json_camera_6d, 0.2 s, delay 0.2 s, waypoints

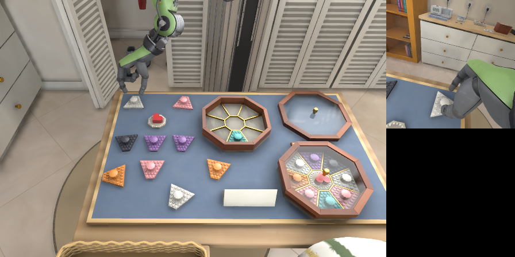R -183 -118 819, -7 88 47, -99 -12 8, 20, tips 15 22 124, 15 72 126, 6 43 74, -10 40 66. Base. Camera 604, 1 -66 -75
{"arm": {"position": [-0.183, -0.118, 0.819], "rotation": [-0.131, 0.461, -0.878, -0.989, -0.120, 0.085], "gripper": 0.020, "thumb": [0.015, 0.022, 0.124], "index": [0.015, 0.072, 0.126], "middle": [0.006, 0.043, 0.074], "ring": [-0.010, 0.040, 0.066]}, "base": [0.000, 0.000, 0.000]}

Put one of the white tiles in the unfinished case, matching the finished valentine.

{"arm": {"position": [-0.183, -0.108, 0.826], "rotation": [-0.172, 0.449, -0.877, -0.982, -0.151, 0.116], "gripper": 0.018, "thumb": [0.015, 0.025, 0.124], "index": [0.015, 0.068, 0.125], "middle": [0.006, 0.043, 0.073], "ring": [-0.010, 0.040, 0.065]}, "base": [0.001, 0.000, 0.000]}
